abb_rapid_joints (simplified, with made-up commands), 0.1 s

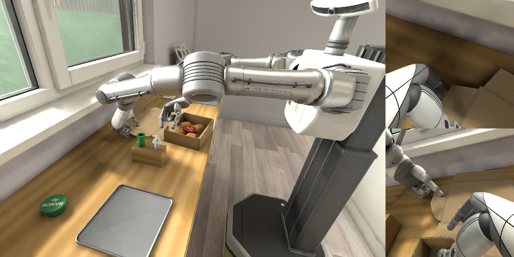R joints 74 38 -73 97 -133 50 -63, 637 89 52, 1 71 -71, 96 -19 -18, 23, tips 14 23 134, 16 78 136, 7 48 78, -11 43 71. L joints 89 40 -108 47 -54 57 -110, 785 141 35, -20 -63 -75, -56 -55 61, 23, tips 14 -23 134, 16 -78 135, 7 -47 80, -11 -43 71. Torso joints 643. Base. Camera 400 825 468, 15 -86 -48, -98 -21 7
T_ROB_R: MoveAbsJ [74.1,38.1,-72.7,97.2,-132.8,50.0,-63.4], v10, fine, tool0;
T_ROB_R: g_MoveTo 23.2;
T_ROB_R: Set_thumb [14.1,23.4,134.1];
T_ROB_R: Set_index [16.4,78.0,135.6];
T_ROB_R: Set_middle [6.9,47.6,77.9];
T_ROB_R: Set_ring [-10.8,43.1,71.0];
T_ROB_L: MoveAbsJ [88.7,39.7,-108.1,47.2,-54.1,56.5,-109.6], v10, fine, tool0;
T_ROB_L: g_MoveTo 22.8;
T_ROB_L: Set_thumb [14.1,-23.3,133.9];
T_ROB_L: Set_index [16.0,-77.7,134.9];
T_ROB_L: Set_middle [7.0,-46.8,80.4];
T_ROB_L: Set_ring [-10.8,-43.3,71.4];
Set_torso [642.7];
Set_base [0.0,0.0,0.0];

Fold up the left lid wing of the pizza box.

T_ROB_R: MoveAbsJ [75.2,39.9,-72.3,98.2,-130.6,50.3,-64.5], v80, fine, tool0;
T_ROB_R: g_MoveTo 23.1;
T_ROB_R: Set_thumb [14.1,23.2,134.1];
T_ROB_R: Set_index [16.8,77.1,135.3];
T_ROB_R: Set_middle [6.8,47.8,78.7];
T_ROB_R: Set_ring [-10.9,43.8,70.6];
T_ROB_L: MoveAbsJ [88.9,39.8,-108.1,47.4,-54.2,56.5,-109.3], v10, fine, tool0;
T_ROB_L: g_MoveTo 22.0;
T_ROB_L: Set_thumb [14.0,-23.4,133.9];
T_ROB_L: Set_index [16.0,-77.7,135.9];
T_ROB_L: Set_middle [6.9,-46.8,80.7];
T_ROB_L: Set_ring [-10.8,-43.3,71.8];
Set_base [0.1,0.0,0.0];
